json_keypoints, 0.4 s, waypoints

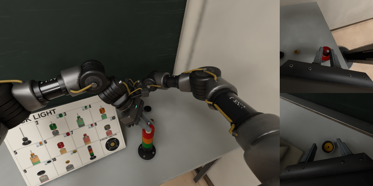R 736 -107 67, 45 46 -77, 71 -70 0, 66. L 418 -149 216, -32 -56 -77, -87 49 0, 23. Base. Head -17 41. Camera 131 -25 658, 72 -22 -66, -29 -96 0
{"right": {"points": [682.1, -162.5, 159.3, 705.6, -77.3, 67.4, 767.0, -137.6, 67.5]}, "left": {"points": [455.7, -81.8, 307.7, 399.1, -138.4, 215.8, 436.3, -159.5, 215.9]}, "base": [0.0, 0.0, 0.000], "head": [-0.296, 0.717]}

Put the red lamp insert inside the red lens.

{"right": {"points": [682.0, -162.6, 159.3, 705.5, -77.4, 67.4, 767.0, -137.6, 67.5]}, "left": {"points": [455.4, -82.0, 302.4, 391.4, -134.3, 210.4, 443.4, -163.9, 210.5]}, "head": [-0.295, 0.716]}
